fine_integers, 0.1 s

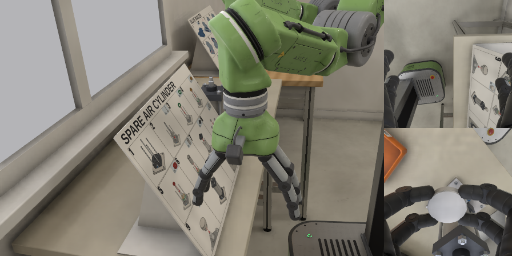R 407 -41 956, 0 0 -100, -61 79 0, 24, tips 18 -21 129, 18 19 129, -18 19 129, -18 -20 129. L 371 610 983, 0 0 -100, 98 -18 0, 126, tips 18 74 147, 18 -74 147, -18 -74 147, -18 74 147. Base. Camera 357 1088 1339, 17 -88 -44, -99 -15 -8
40668,-4149,95602,-10145,29725,-10,2429,1801,-2146,12922,1842,1884,12875,-1842,1852,12855,-1842,-1977,12896,37082,61005,98273,24070,20129,-17,12610,1842,7400,14657,1842,-7408,14654,-1842,-7408,14653,-1842,7408,14653,0,0,0

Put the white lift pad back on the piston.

42157,-2496,97839,-10174,29781,-10,880,1816,-1361,12533,1842,584,12273,-1842,634,12239,-1842,-415,12129,37088,61012,98262,24068,20128,-20,12610,1842,7401,14657,1842,-7409,14653,-1842,-7409,14653,-1842,7408,14653,-10,-9,-2
